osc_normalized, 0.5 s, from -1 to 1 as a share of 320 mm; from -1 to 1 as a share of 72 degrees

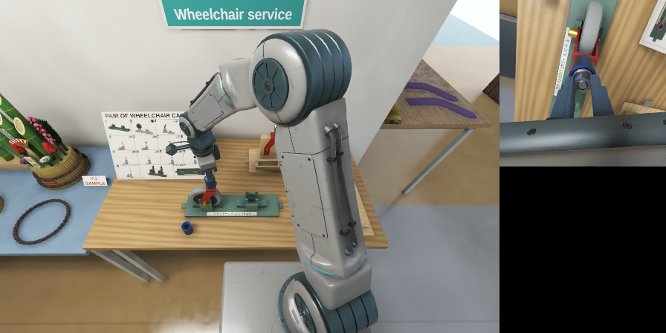R 439 288 214, 0 1 -100, 94 34 0, 18. Base. Head 0 51. Camera 0 151 799, 63 0 -78, 0 -100 0

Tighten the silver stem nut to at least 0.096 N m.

[-0.001, 0.000, -0.001, -0.002, 0.005, -0.524, 1.00, 0.000, 0.000, 0.000, 0.000, 0.000]
